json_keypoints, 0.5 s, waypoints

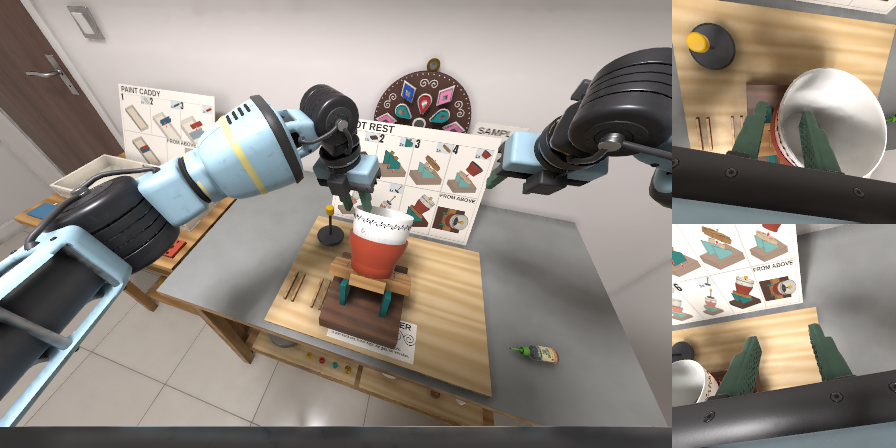R 530 -308 1071, 52 -14 -84, -26 -97 1, 50. L 567 -47 985, 8 -28 -96, -46 -86 21, 34. Base. Head 0 47. Camera 179 -1 1344, 68 0 -73, 0 -100 0
{"right": {"points": [468.5, -291.4, 1172.0, 539.3, -274.7, 1070.5, 521.4, -342.0, 1070.8]}, "left": {"points": [557.1, -14.0, 1099.9, 554.2, -70.1, 990.5, 578.9, -23.9, 979.3]}, "base": [0.0, 0.0, 0.000], "head": [0.000, 0.819]}

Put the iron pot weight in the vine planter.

{"right": {"points": [487.2, -172.9, 1174.4, 562.6, -160.2, 1075.5, 542.9, -227.0, 1076.5]}, "left": {"points": [538.0, 55.9, 1140.4, 542.0, -0.4, 1031.2, 568.5, 45.3, 1021.8]}, "base": [0.0, 0.2, 0.000]}
